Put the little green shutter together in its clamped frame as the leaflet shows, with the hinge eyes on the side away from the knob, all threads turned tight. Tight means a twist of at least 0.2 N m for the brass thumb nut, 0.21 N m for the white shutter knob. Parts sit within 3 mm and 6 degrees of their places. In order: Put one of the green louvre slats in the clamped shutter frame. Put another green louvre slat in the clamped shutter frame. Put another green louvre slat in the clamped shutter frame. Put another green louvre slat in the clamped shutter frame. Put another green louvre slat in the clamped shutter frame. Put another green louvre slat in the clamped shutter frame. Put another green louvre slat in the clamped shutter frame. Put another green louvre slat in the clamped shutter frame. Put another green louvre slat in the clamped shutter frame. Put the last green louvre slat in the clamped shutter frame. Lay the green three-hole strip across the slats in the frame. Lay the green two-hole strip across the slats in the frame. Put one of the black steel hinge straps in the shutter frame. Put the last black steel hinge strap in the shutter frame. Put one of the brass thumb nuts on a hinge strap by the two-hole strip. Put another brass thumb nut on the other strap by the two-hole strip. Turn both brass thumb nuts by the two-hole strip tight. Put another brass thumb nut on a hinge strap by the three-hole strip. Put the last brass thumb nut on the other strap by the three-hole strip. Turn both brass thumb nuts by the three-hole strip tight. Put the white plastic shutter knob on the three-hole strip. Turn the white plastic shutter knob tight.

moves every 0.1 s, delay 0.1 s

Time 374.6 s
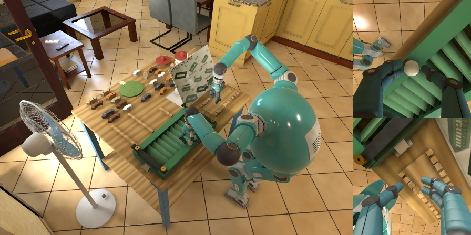C547 R560747521500600500476500597037t500472646i512526647m488526647e612676573 L516756443500600500401500490037t500528645i512474647m488474646e549687377

L500500499500445501500t500496500i500504500m500504500e503496500
L501500499500445501500t500495500i500505500
L501501500500450500500t500495500i500505500m500504500
L500501500500472500500t500498500i500501500m500501500
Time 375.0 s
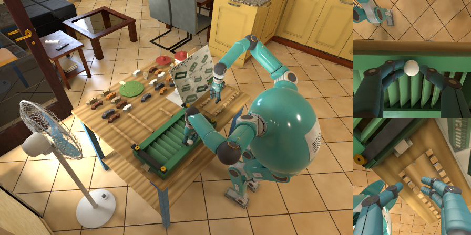C547 R560747521500600500476500597037t500472646i512526647m488526647e612676573 L516756443499600500440500420031t500525645i512476647m488476646e550685377

L499500500500499500500t500493498i500506499m500505499
L500500500500525500500t500484494i500512496m500512496e498505499
L500500501500543499500t500476490i500519493m500518494
L500500501500551499500t500479491i500516494m500516495
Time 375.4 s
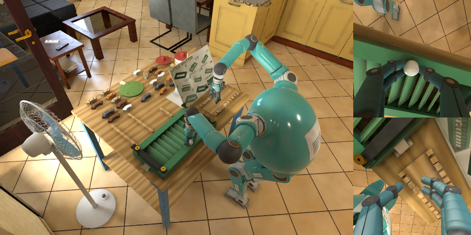C547 R560747521500600500476500597037t500472646i512526647m488526647e612676573 L516757443500600500447500415024t500521645i512480646m488480646e550685377

L500500501500552500500t500480492i500515495m500514495
L500500501501552500500t500482493i500513496m500513496e498506498
L500500501501552500500t500484494i500512496m500511496
L500500501500552500500t500485495i500511497m500511497
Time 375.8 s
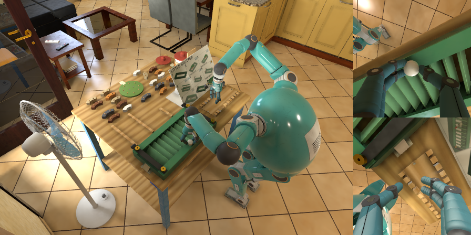C547 R560747521500600500476500597037t500472646i512526647m488526647e612676573 L516757443500600500403500476022t500520645i512481646m488481646e549687377

L501500501500552500500t500486495i500510497m500510497
L501500501500552499500t500487495m500509497e498505498
L501500500500552499500t500488496i500509497
L501500500500552500500t500489496m500508498
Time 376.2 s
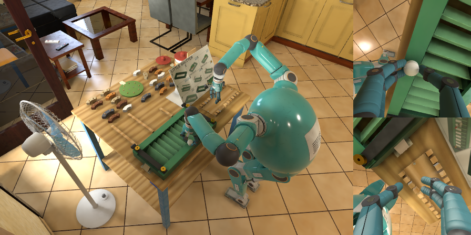C547 R560747521501600500476500597037t500472646i512526647m488526647e612676573 L516757444500600500414500551022t500520645i512481646m488481646e548689377

L501500500500552500500i500508497
L501500500500552500500e498505499
L501500500500552499500t500490497m500507498
L501500500501552499500
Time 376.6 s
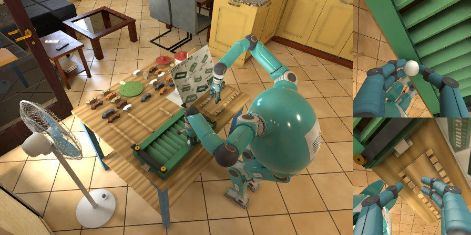C547 R560747521500600500476500597037t500472646i512526647m488526647e612676573 L516757444500600500475500597023t500520645i512481646m488480646e548690376

L501500500501552499500i500507498
L501500500500552500500e499505499
L500501500500551500500t500487495i500509497m500509497
L500501499500544500500t500479491i500516494m500516494
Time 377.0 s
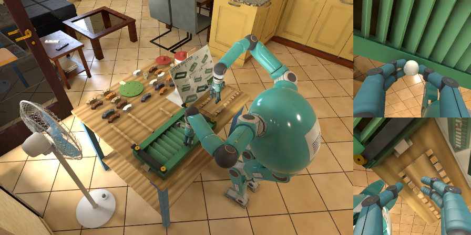C547 R560747521501600500476500597037t500472646i512526647m488526647e612676573 L517757444500600500550500587023t500520645i512480646m488480646e547691376

L500500499501536500500t500475488i500520492m500520492
L500500500500533500500t500474487i500521492m500520492
L500500500500531500500
L500500500500519500500t500474488
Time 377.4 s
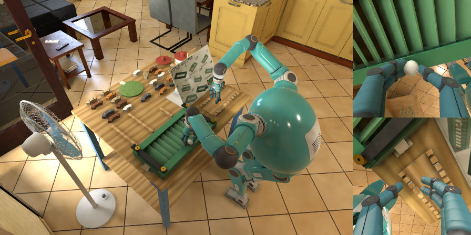C547 R560747521500600500476500597037t500472646i512526647m488526647e612676573 L517757444500600500590500544021t500520645i512481646m488481646e548692376

L499500500500507500500
hold
hold
Lt500480492i500516495m500515495
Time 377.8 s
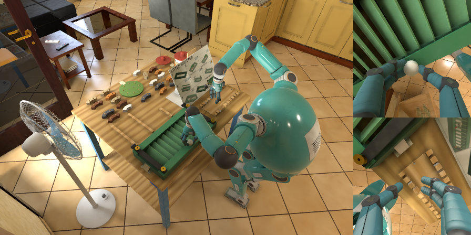C547 R560747521500600500476500597037t500472646i512526647m488526647e612676573 L517757444500600499596501529022t500520645i512481646m488481646e548692376

Lt500493498i500505499m500505499
Lt500501500i500499500m500499500
Lt500502500i500498500m500498500
Lt500503500i500497500m500497500
L500500500t500503500i500496500m500496500e499504498
L501495500t500508500i500492500m500491500
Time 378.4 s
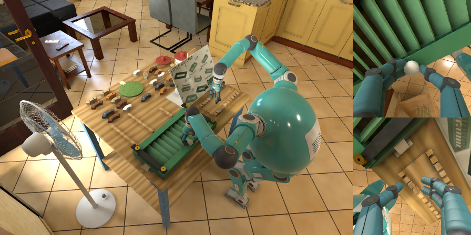C547 R560747521500600500476500597037t500472646i512526647m488526647e612676573 L517757444500600499596501528028t500524645i512478647m488478646e547692376

L501487499t500504500i500496500m500496500
L504476496t500511500i500489500m500489500
L509467492t500516500i500484500m500484500
L515462488t500514500
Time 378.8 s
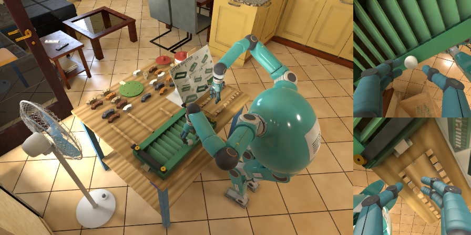C547 R560747521501600500476500597037t500472646i512526647m488526647e612676573 L518749442499600500596501528046t500532645i512470647m488470646e548693375

L518462485
L515470487m500496500
L510480491500500499500e506504496
L505490495
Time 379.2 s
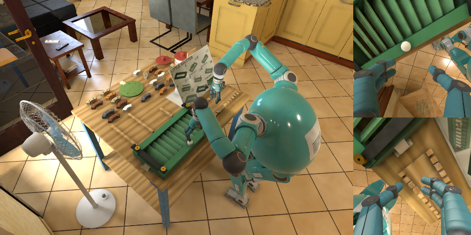C547 R560747521500600500476500597037t500472646i512526647m488526647e612676573 L525735437499600500596501528069t500543645i512458647m488458646e555693371

hold
hold
hold
hold
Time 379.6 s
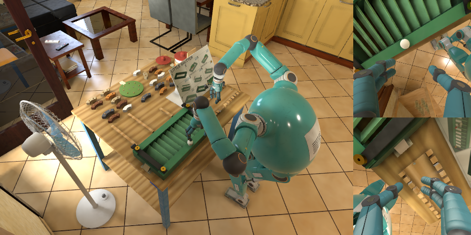C547 R560747521500600500476500597037t500472646i512526647m488526647e612676573 L525733436500600500596500528069t500544645i512458647m488457646e556694370

hold
hold
hold
hold
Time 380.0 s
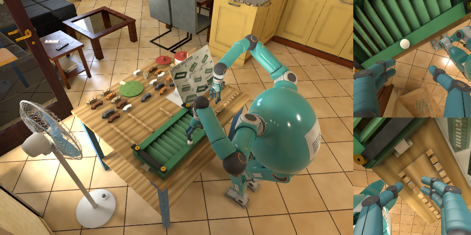C547 R560747521500600500476500597037t500472646i512526647m488526647e612676573 L525733436500600500596500528069t500544645i512458647m488457646e556694370

hold
hold
hold
hold
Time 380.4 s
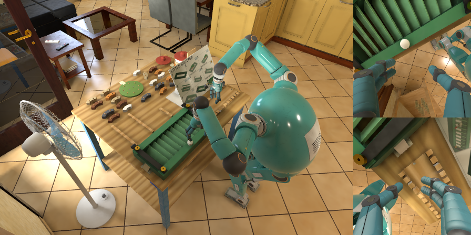C547 R560747521500600500476500597037t500472646i512526647m488526647e612676573 L525733436500600500596500528069t500544645i512458647m488457646e556694370

done
